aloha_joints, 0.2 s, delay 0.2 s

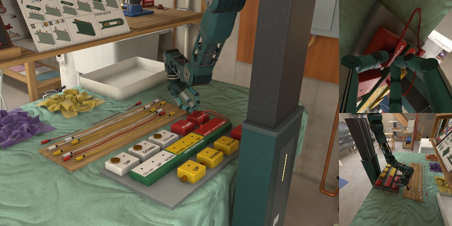R joints 34 23 72 -4 -100 139, 320 -252 868, -72 -9 -68, -68 -8 73, 7, tips 0 -22 152, 5 3 147, -5 3 147. Torso joints 756. Base. Camera -490 1075 1549, 53 -74 -42, -81 -59 2
[0.585, 0.404, 1.251, -0.078, -1.745, 2.427, 0.04, 0.000, -0.022, 0.152, 0.005, 0.003, 0.147, -0.005, 0.003, 0.147, 0.756, 0.000, 0.000, 0.000]

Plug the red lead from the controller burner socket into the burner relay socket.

[0.586, 0.401, 1.275, -0.080, -1.765, 2.424, 0.08, 0.000, -0.025, 0.152, -0.008, -0.004, 0.138, 0.008, -0.004, 0.138, 0.756, 0.000, 0.000, 0.000]
